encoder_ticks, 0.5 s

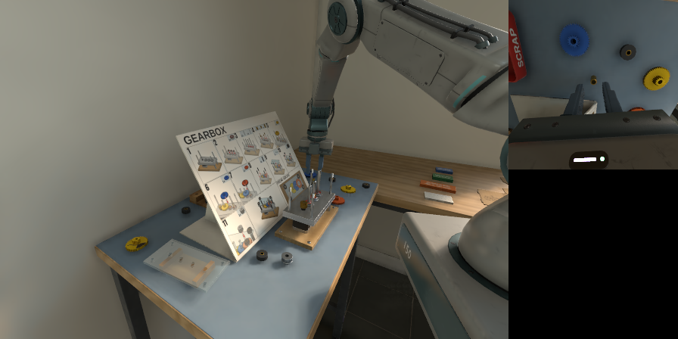R joints 44 54 -26 87 30 46 17, 337 -510 902, 0 1 -100, -99 17 0, 30. Torso joints 598. Base. Camera 345 320 1231, 24 -90 -37, -97 -25 -1
2553,2663,1747,3038,2393,2577,2242,30,598,0,0,2048

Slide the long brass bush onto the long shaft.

2557,2673,1752,3037,2397,2565,2239,30,598,0,0,2048
